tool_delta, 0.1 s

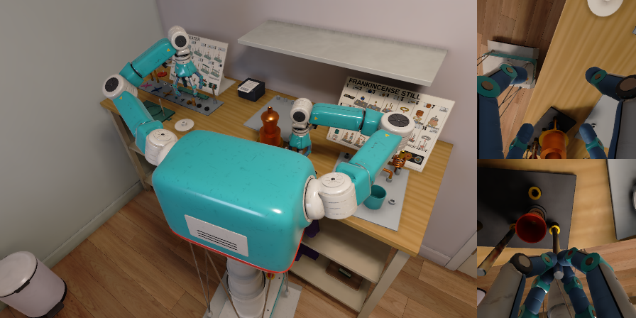R 172 803 811, 2 100 -4, -4 -4 -100, 4, tips 0 -8 123, 10 0 123, 0 10 124, -8 0 123. L -250 621 1063, 0 100 0, -51 0 86, 80, tips 0 47 123, 47 0 123, 0 -46 123, -47 0 123. Base. Camera 1798, -5 70 71, 100 8 0

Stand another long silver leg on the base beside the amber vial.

R499499503500500500496t500510494i486501491m502483490r513500492 L500500500500500500501t500500500i500500500m500500500r500500500 B500500500
